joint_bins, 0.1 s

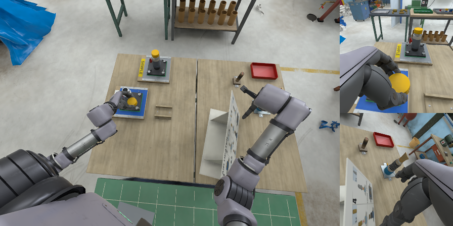R joints 35 -9 87 158 94 -166, 621 -128 317, -13 -4 -99, 94 -33 -11, 96, tips 15 -12 123, 26 105 124, 5 106 125, -16 106 122, -40 102 103. L joints -33 30 117 -8 -43 96, 376 398 199, 44 -34 -83, -60 -80 1, 41, tips 15 -19 124, 23 -75 125, 5 -75 125, -12 -43 56, -28 -40 51. Torso joints 656. Base. Camera 206 32 924, 30 21 -93, 57 -82 0

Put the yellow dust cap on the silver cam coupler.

128 128 128 128 128 128 255 128 128 128 128 128 128 128 128 128 128 128 128 128 128 128 133 133 124 126 119 144 69 128 128 128 128 128 128 128 128 128 128 128 128 128 128 128 128 128 128 128
